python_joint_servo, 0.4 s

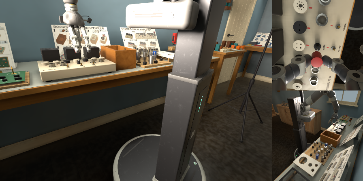R joints 18 48 53 117 -70 54 -113, 491 201 977, -1 -1 -100, -98 20 0, 18, tips 0 -24 175, 30 95 176, 0 18 178, -30 100 174. Torso joints 885. Base. Camera -289 625 1086, 57 -71 -41, -77 -64 4
arm.servo_j([0.316, 0.833, 0.923, 2.034, -1.218, 0.937, -1.979])
arm.gripper.move(0.018)
arm.move_thumb(0.000, -0.024, 0.175)
arm.move_index(0.030, 0.095, 0.176)
arm.move_middle(0.000, 0.018, 0.178)
arm.move_ring(-0.030, 0.100, 0.174)
torso.move(0.885)
base.move(0.000, 0.000, 0.000)

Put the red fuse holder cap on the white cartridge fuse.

arm.servo_j([0.275, 0.893, 0.865, 2.030, -1.289, 0.879, -1.915])
arm.gripper.move(0.003)
arm.move_thumb(0.000, -0.006, 0.168)
arm.move_middle(0.000, -0.011, 0.164)
arm.move_ring(-0.030, 0.100, 0.175)
